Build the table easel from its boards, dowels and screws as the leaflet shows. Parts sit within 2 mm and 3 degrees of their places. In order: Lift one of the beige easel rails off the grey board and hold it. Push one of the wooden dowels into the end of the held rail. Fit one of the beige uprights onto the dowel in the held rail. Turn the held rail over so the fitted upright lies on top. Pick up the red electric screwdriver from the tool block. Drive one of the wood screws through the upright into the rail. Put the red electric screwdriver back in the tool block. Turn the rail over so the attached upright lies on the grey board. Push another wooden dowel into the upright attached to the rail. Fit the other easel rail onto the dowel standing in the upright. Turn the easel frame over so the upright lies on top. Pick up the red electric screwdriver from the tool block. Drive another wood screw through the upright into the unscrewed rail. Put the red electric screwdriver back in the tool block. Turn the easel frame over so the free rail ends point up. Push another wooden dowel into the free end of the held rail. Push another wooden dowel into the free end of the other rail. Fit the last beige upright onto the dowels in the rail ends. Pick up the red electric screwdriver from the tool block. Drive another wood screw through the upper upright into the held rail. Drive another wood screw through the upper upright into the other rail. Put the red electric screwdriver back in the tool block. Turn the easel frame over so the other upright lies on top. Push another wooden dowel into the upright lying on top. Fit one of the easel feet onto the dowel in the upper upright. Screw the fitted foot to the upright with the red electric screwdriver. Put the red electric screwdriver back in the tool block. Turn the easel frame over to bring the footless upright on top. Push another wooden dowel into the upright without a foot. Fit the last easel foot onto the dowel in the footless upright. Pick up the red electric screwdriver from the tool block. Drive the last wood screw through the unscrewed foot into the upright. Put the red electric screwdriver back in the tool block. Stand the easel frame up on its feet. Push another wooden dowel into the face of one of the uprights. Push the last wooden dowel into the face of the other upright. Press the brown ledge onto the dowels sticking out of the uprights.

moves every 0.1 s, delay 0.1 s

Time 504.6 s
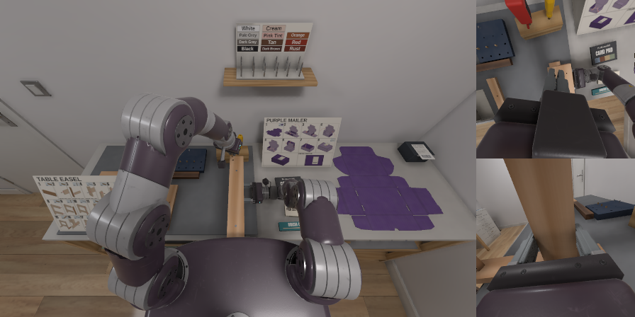C554 R495707352400501499499498600070e551647319 L494653371515592536594498465006e468550303 E499553

R499498507
R500501505
R500502502
R500501500
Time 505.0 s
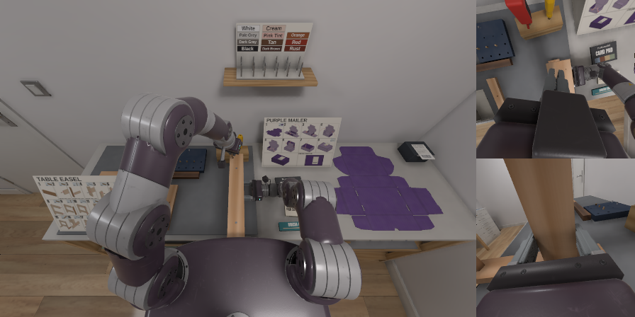C554 R495707355400500499499499600070e551649320 L494653371515592536594498465006e468550303 E499553

hold
R499499499
hold
hold
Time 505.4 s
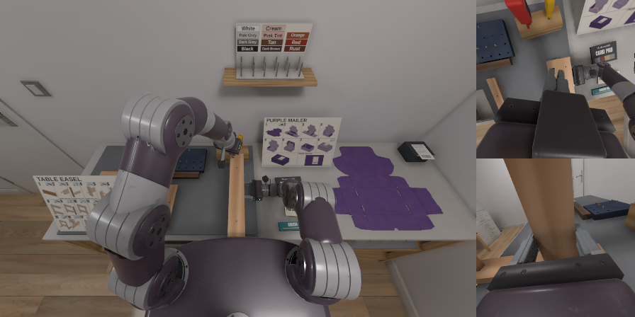C554 R495708356400500499499500600070e551650320 L494653371515592536594498465006e468551303 E499553

R499498499497500501500
hold
R499498499497500500500
hold
